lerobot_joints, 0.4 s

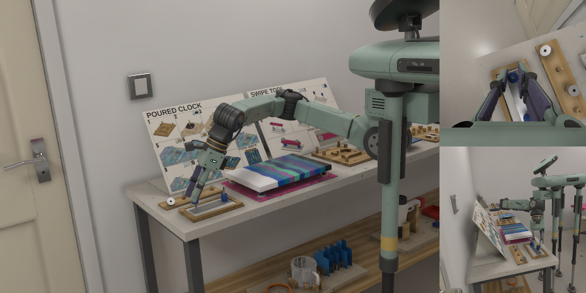R joints -13 104 -82 105 -97 74 51, 454 556 63, 17 47 -87, 94 -34 0, 19. Torso joints 581. Base. Camera -660 1100 539, 83 -48 -26, -52 -85 -9
{"j1.pos": -12.7, "j2.pos": 104.0, "j3.pos": -81.9, "j4.pos": 104.8, "j5.pos": -97.2, "j6.pos": 74.3, "j7.pos": 51.2, "grip.pos": 16, "t1.pos": 580.7, "forward.pos": 0.0, "left.pos": 0.0, "turn_left.pos": 0.0}

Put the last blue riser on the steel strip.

{"j1.pos": -12.6, "j2.pos": 103.4, "j3.pos": -82.8, "j4.pos": 105.3, "j5.pos": -98.2, "j6.pos": 73.6, "j7.pos": 51.7, "grip.pos": 11, "t1.pos": 580.7, "forward.pos": 0.0, "left.pos": 0.0, "turn_left.pos": 0.0}
